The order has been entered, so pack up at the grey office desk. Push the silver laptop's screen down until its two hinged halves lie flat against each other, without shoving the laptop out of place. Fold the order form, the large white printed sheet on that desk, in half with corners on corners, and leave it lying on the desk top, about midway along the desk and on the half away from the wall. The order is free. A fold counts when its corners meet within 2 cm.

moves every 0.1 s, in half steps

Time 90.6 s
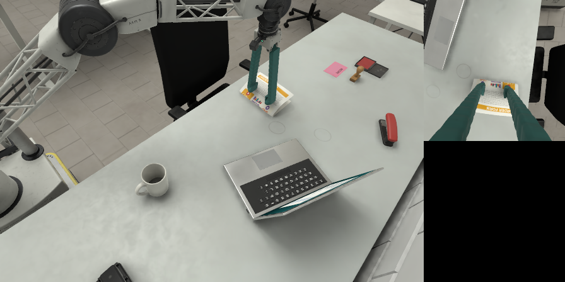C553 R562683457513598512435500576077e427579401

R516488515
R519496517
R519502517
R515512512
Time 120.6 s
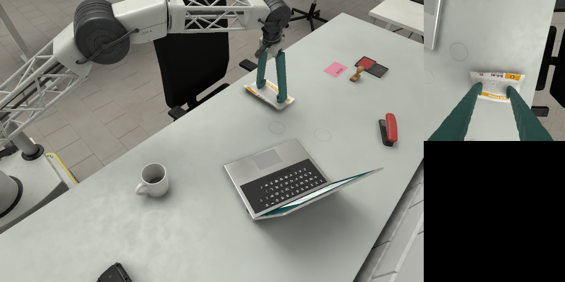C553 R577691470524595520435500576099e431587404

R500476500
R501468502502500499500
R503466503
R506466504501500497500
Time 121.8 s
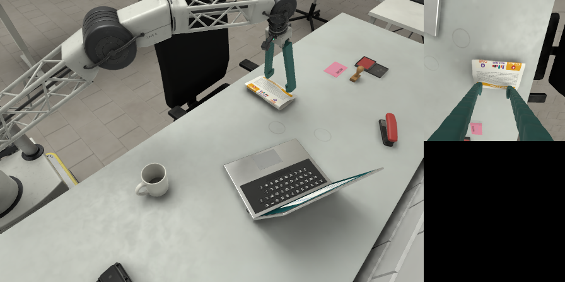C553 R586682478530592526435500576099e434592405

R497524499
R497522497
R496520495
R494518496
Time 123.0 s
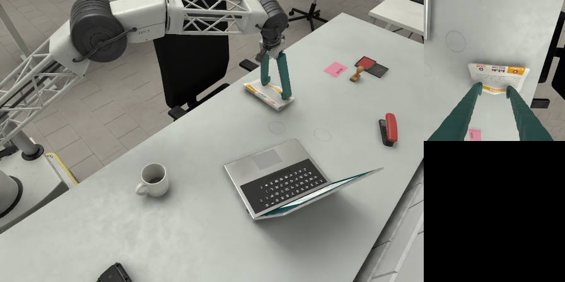C553 R583690476531591527435500576099e430584403

R493500492
R493500492
R491498493
R491498493
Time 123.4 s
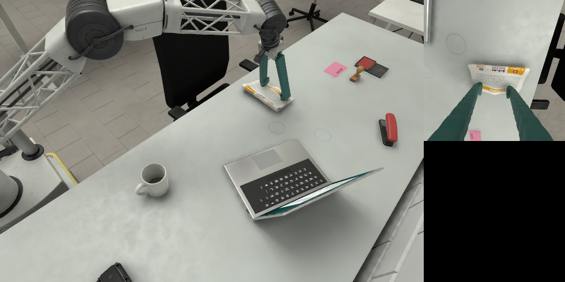C553 R582691474531591527435500576099e428582402

R491500493
hold
hold
hold
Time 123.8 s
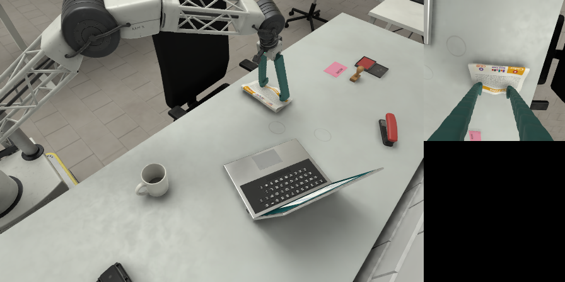C553 R580691473531591527435500576099e427580401

hold
hold
R499496498
R497494499
R497492499
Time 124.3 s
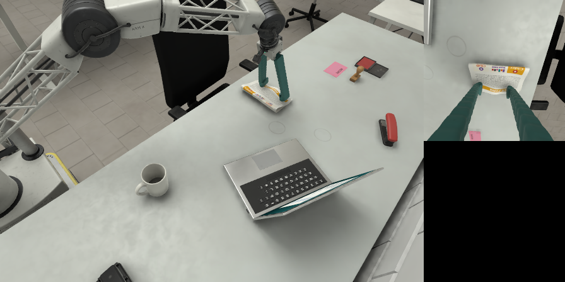C553 R580690473531591527435500576099e427580401

R497492499
R499490496
R499490496
R497490499
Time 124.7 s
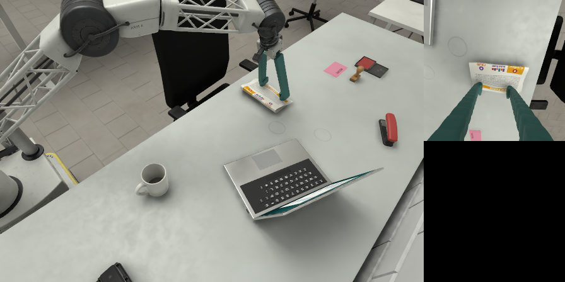C553 R580689473531591527435500576099e427579401

R497490499
R497488499
R497488497
R497488497
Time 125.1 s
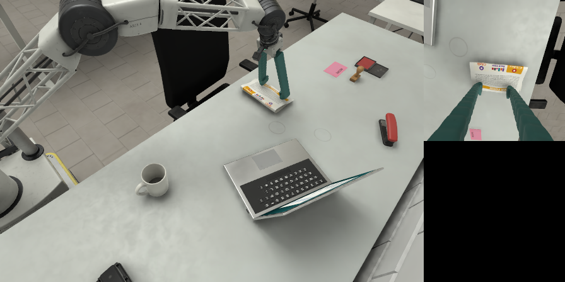C553 R580687473531591527435500576099e426579401

R497488497
R497490499
R497490499
R497486499
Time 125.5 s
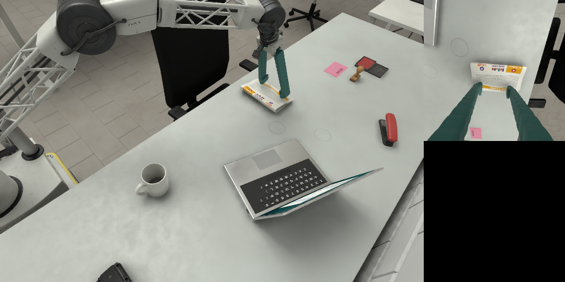C553 R579685472531591527435500576099e426578401

R497482497
R499480496
R499480498
R497480499
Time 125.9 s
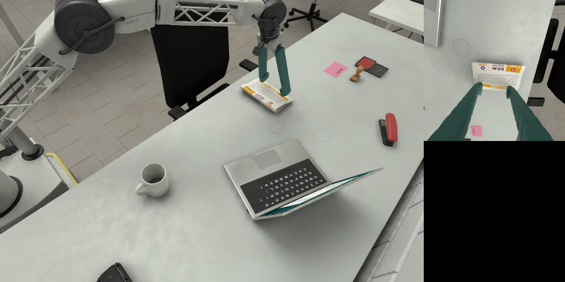C553 R579682472531591527435500576099e425577400

R497480499
R497480497
R497482499
R497486499
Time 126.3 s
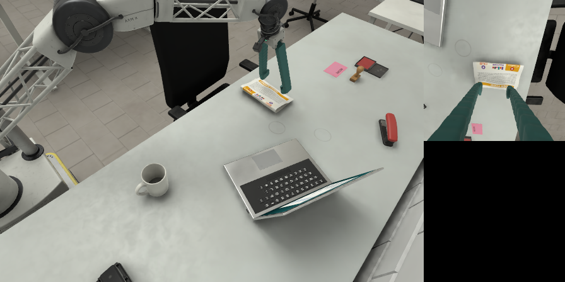C553 R578678472531591527435500576099e424576400

hold
hold
R497498499496492499487
R497496497491484499500
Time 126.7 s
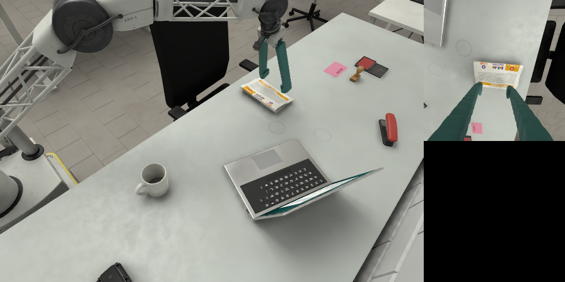C553 R578676471531591526434501575099e425576400

R492496496485476499500
R492496495483472500500
R490496495481468501500
R491498493478468499500
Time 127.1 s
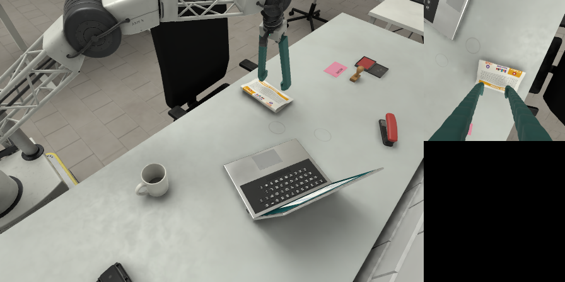C553 R577676471526594522420509560086e428582403

R490500495478468499500
R490496495480468499500
R490498495481468501500
R490496495479468501500
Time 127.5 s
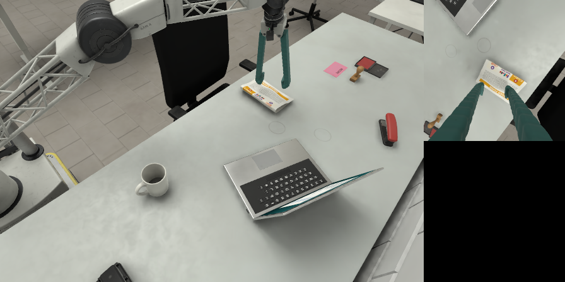C553 R575675470523596514409516538086e432590408

R492500495478468499500
R489502493478468499500
R489500493480468499500
R490502495478468499500
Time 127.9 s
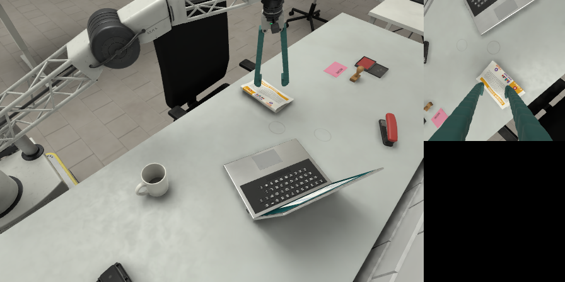C553 R573676468522598505403521513086e434597413

R490502495478468499500
R489502493478468499500
R490504491478468499500
R489506493478468499500
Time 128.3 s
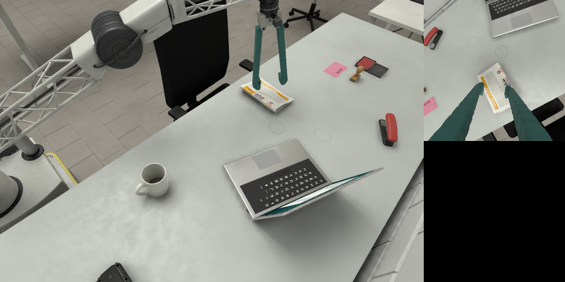C553 R571676467522597496403521487086e434601419

R490508495478468499500
R490504495480468499500
R489506493480468499500
R490506495480468499500
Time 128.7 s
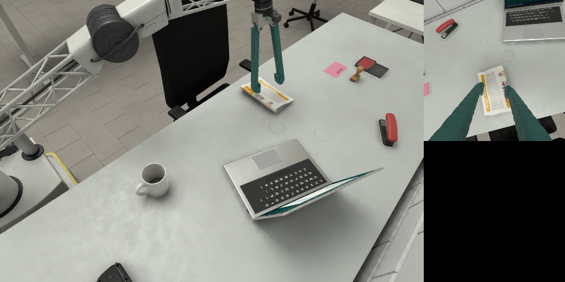C553 R569678466524596488409518461086e430597422

R490504495480468499500
R492506495480468499500
R492506495480472499500
R492504496485476499500
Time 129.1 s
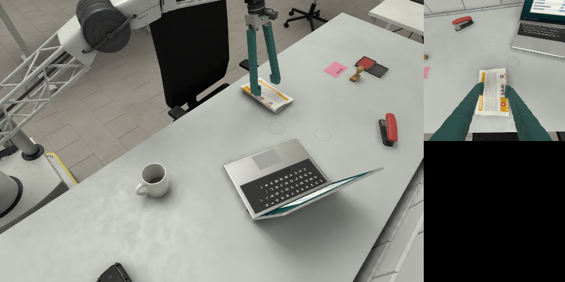C553 R568680465529594480421512440086e425591425

R495502498489482500500
R496500495493488498500
hold
hold
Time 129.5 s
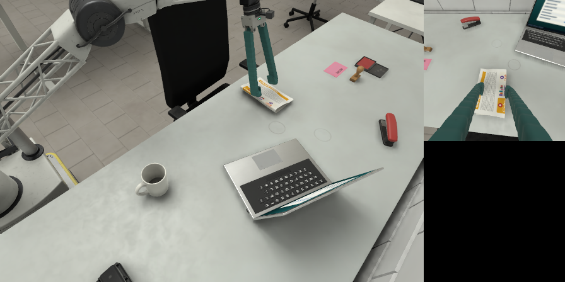C553 R567681465531592478427508432086e421587425

hold
hold
R500498500
R503500501
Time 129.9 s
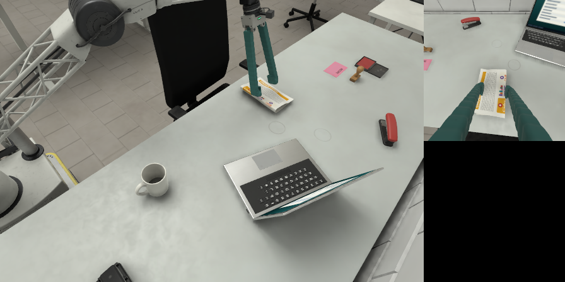C553 R567680465531592478427508432086e421587425

R503506503
R503510501498500501500
R499510498497500503500
R496510495497500503500
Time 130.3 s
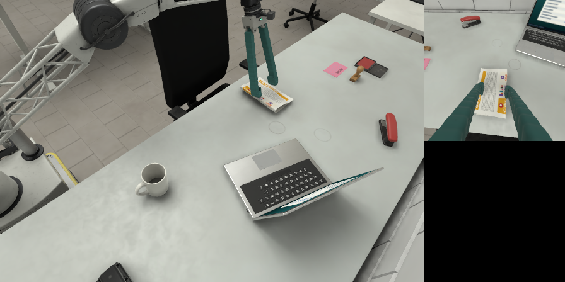C553 R567682465530593477427507432086e423591427

R493512494497500503500
R492508495497500503500
R493510494497500503500
R493510494497500503500
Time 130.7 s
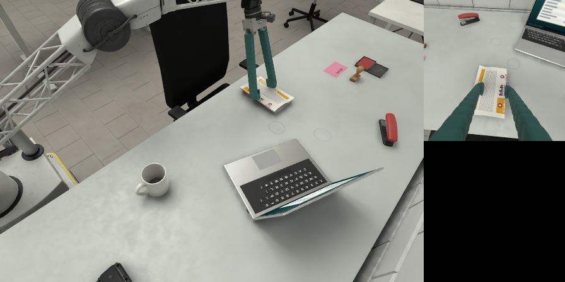C553 R566685464528593475427504432086e424593427

R493508494497500503500
R494510496
R496510495499500503500
R496508495
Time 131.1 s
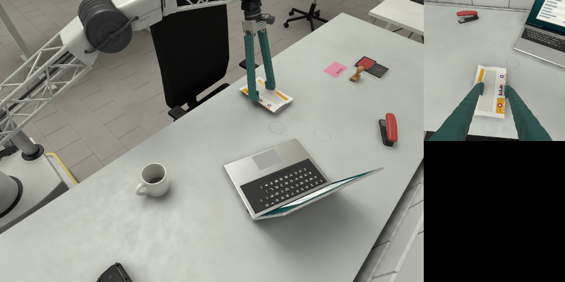C553 R565687463526593474427501432086e425594428

R496510495498500501500
R495506498498500501500
R497504499
hold
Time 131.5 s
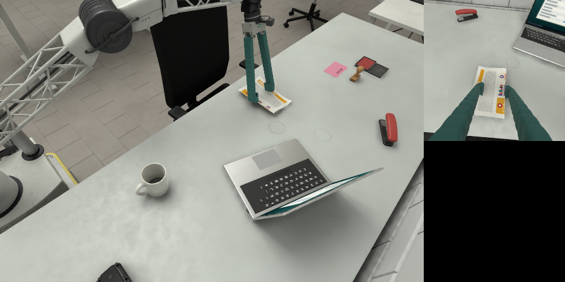C553 R564688462526593473427500432086e425594428

R500498500
hold
hold
R499504498
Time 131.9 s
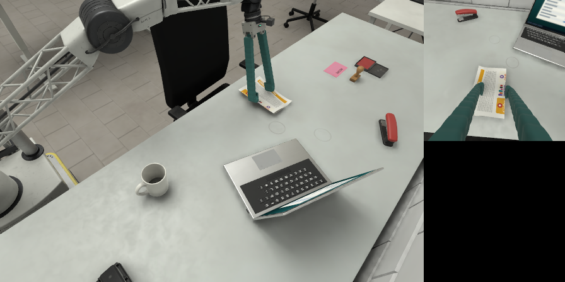C553 R564688463526593473427500432086e425595428

R497508499
R497510499
R497508497
R493506492
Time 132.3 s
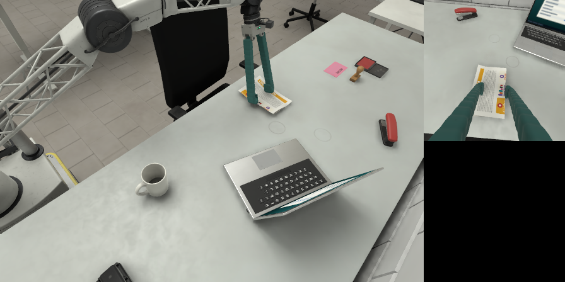C553 R564691462526593473427500432086e425594428

R486502486
R480498480
R477498477
R477498477
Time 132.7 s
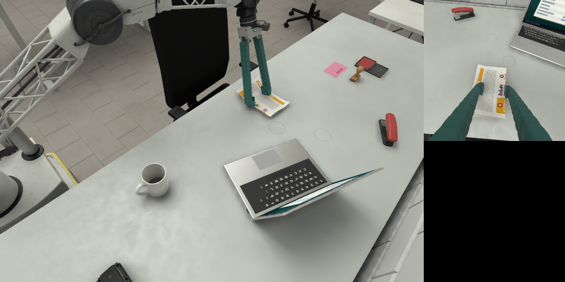C553 R560691458526593473427501432086e421586425

R477498477
R477498477
R477498477
R483498483
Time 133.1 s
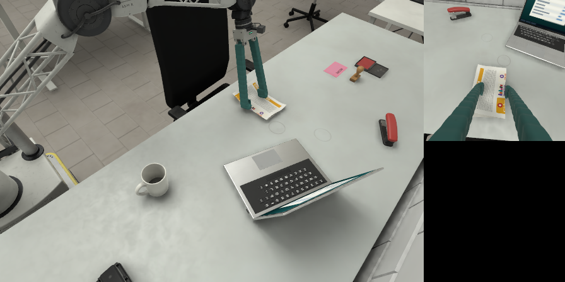C553 R555691454526593473427501432086e416577421

R490494489
R494496496
R497492497
R499492498
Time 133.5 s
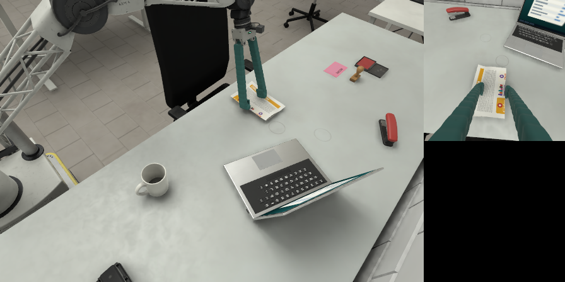C553 R554690453526593473427501432086e415575420

R500490500
R501490502
R501490502
R500490500
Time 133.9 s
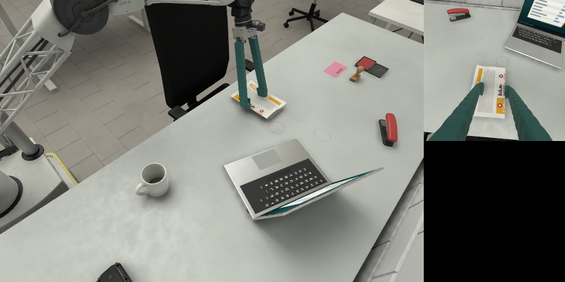C553 R555688453526593473427501432086e415576420

R500488500
R500488500
R501488502
R501488502
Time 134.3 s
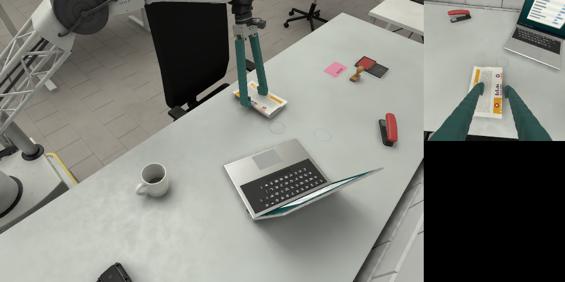C553 R555686453526593473427500432086e415576420

R501486502
R500482500
R500476500
R500474500
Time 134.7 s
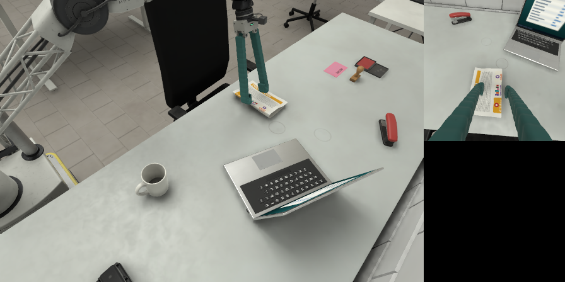C553 R555682453526593473427500432086e415576420

R503476501
R503484501
R500494500
hold
hold
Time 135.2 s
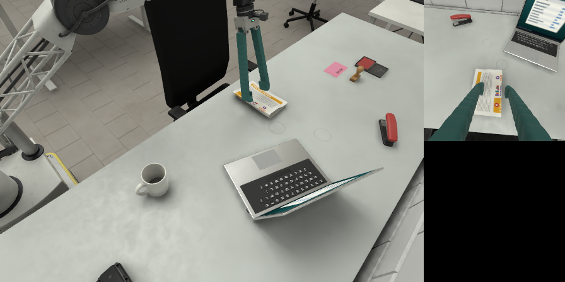C553 R555679454526593473427500432086e415576420

R503500503503500503540
R507502506504500505540
R511504507507498506540
R510504509507498508540
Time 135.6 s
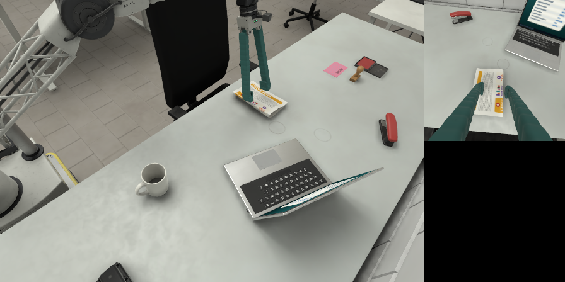C553 R556680454524594475427500432086e418580420

R512500509509498507540
R512506509509498507540
R513502506509498507540
R511504507507500508540
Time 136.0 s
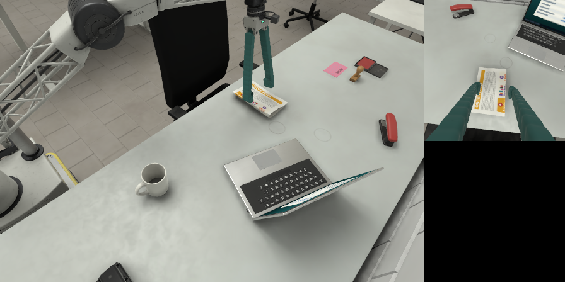C553 R559680456519596481428500431116e425587419

R512508509507500508540
R510504509507498508540
R511506507507498508500
R509512507507500506500
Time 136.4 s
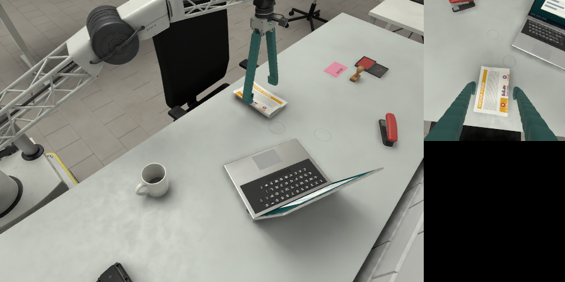C553 R561681458514598486429500430152e433599419

R506522504
R501528502503500501500
R498532501
R500532500
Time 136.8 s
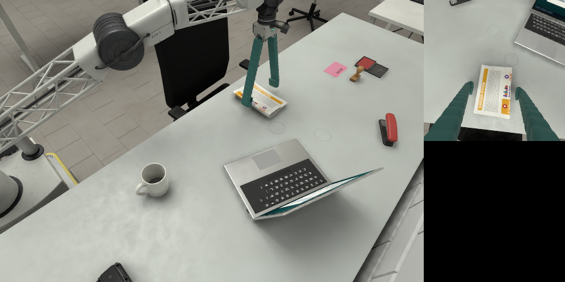C553 R562686459511599489429500430169e434602418

R498530501
R500528500500500500488
hold
hold
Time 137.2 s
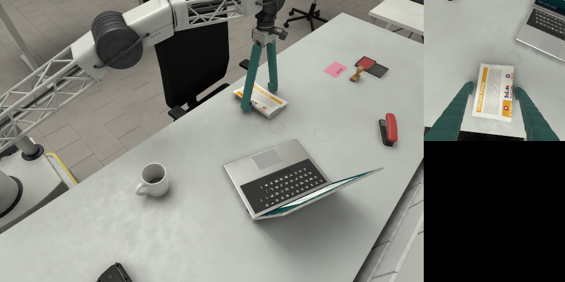C553 R562693459511599489428500430169e434601418

hold
R499496498500500500486
hold
R500498500
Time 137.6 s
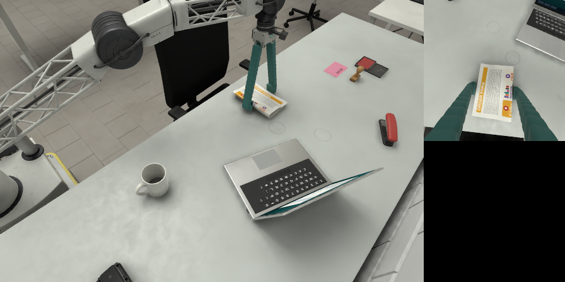C553 R562692459511599489429500430150e434601418

hold
R498498501500500500494
hold
R499496498
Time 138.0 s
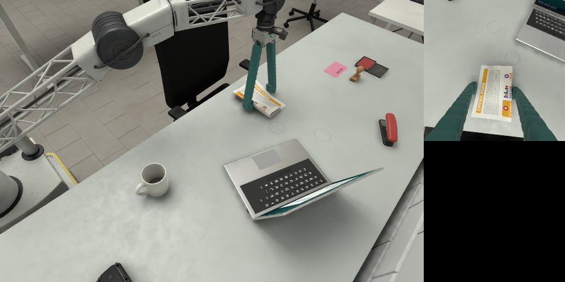C553 R562692459511599489429500430143e434601418

hold
hold
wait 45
R500498500500500500492
hold
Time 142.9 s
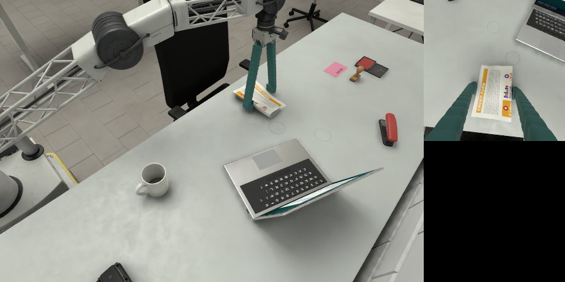C553 R562692459511599489429500430143e434601418

R498498501
hold
hold
hold
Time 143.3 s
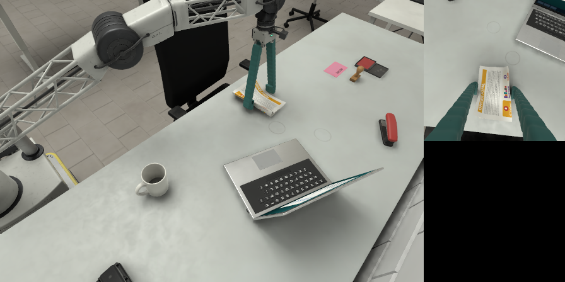C553 R562692459511599488429500430135e434601418

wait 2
R500498500502500499492
hold
R499496498
hold
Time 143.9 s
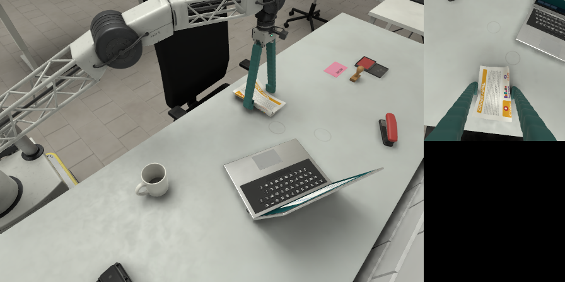C553 R562692459511599489429500430133e434600417

hold
hold
R500498500500500500492
hold
